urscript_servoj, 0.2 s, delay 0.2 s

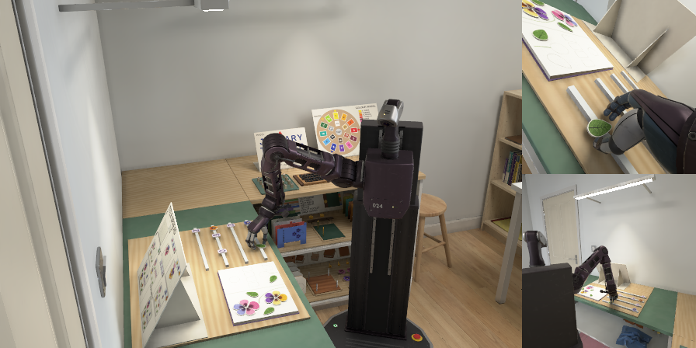R joints 136 44 116 132 -46 -59 -157, 206 -477 828, 5 3 -100, 75 -66 2, 38, tips 13 14 105, 20 65 105, 5 64 105, -8 34 55, -18 33 50. Torso joints 594. Base. Camera 1783 -24 1819, -89 -24 -39, -25 97 -3
servoj([2.3816, 0.7711, 2.0163, 2.3117, -0.8052, -1.0384, -2.7459])
rq_move(136)
set_thumb([0.013, 0.014, 0.105])
set_index([0.020, 0.065, 0.105])
set_middle([0.005, 0.064, 0.105])
set_ring([-0.008, 0.034, 0.055])
set_little([-0.018, 0.033, 0.050])
set_torso([0.594])
set_base([0.000, 0.000, 0.0000])

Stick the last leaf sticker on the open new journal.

servoj([2.2834, 0.6280, 2.2339, 2.4251, -0.1859, -0.9200, -2.5362])
rq_move(137)
set_thumb([0.013, 0.015, 0.105])
set_base([0.000, 0.000, -0.0006])
